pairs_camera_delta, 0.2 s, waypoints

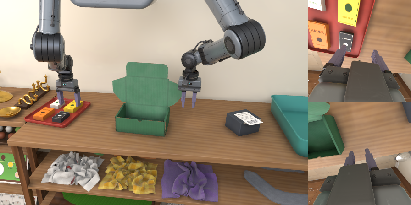R 153 7 1201, -1 90 43, 99 8 -14, 35. L -422 1 1348, -1 90 43, 97 11 -21, 81. Base. Camera 1544, 1 -90 -43

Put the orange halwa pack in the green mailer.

R: position x=+0 y=+0 z=+0 | L: position x=-51 y=+3 z=+13 rotation rx=-0.1 ry=+0.4 rz=+0.9 | base forward=+0 left=+0 turn_left=+0.0
